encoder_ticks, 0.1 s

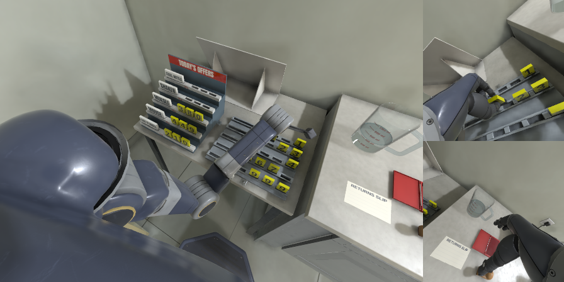R joints 60 69 -48 99 56 -97 17, 516 -339 1119, 0 0 -100, 100 0 0, 96, tips 15 -12 123, 21 106 124, 4 106 125, -13 107 122, -28 104 102. L joints -25 31 5 81 -18 -75 24, 584 56 895, 3 0 -100, -99 -10 -3, 0, tips 15 -36 124, 16 -56 125, 6 -44 68, -10 -40 61, -21 -40 54. Torso joints 621. Base. Head 32 56. Camera 94 36 1470, 48 30 -83, 53 -85 0
2726,2834,1501,3169,2684,943,2241,96,15,-12,123,21,106,124,4,106,125,-13,107,122,-28,104,102,1767,2396,2103,2964,1838,1193,2324,0,15,-36,124,16,-56,125,6,-44,68,-10,-40,61,-21,-40,54,621,0,0,2048,2413,2680

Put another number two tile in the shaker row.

2726,2834,1501,3170,2684,943,2242,96,15,-12,123,21,106,124,4,106,125,-13,107,122,-28,104,102,1810,2398,2119,3030,1869,1140,2250,0,16,-46,121,17,-46,122,6,-44,66,-10,-41,58,-21,-41,53,621,0,0,2048,2412,2680
